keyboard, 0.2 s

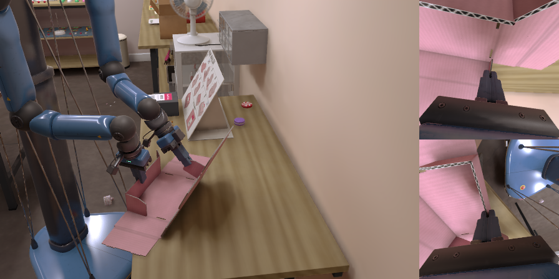R -232 743 1053, 10 96 26, -93 0 37, 3. L -84 737 1140, 56 80 -22, 37 0 93, 3. Base. Camera 1569, 0 50 87, 100 1 0

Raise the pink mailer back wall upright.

R> a4 w1 e2 z2 L> a7 f12 w1 i1 e2 j2 z3
